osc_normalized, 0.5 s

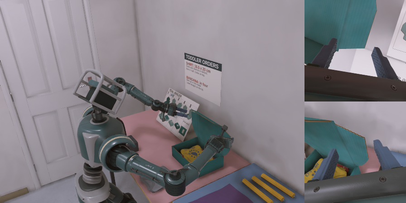R 642 -289 259, 77 54 -34, 57 -82 0, 68. L 627 96 255, 81 -50 -32, 51 86 -5, 67. Base. Camera -196 -1232 1055, 37 84 -41, 90 -43 -8

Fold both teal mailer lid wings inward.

[0.081, 0.059, -0.025, 0.005, -0.005, -0.021, -0.24, 0.138, -0.010, -0.047, 0.070, -0.005, -0.019, -0.22, 0.000, 0.000, 0.000]
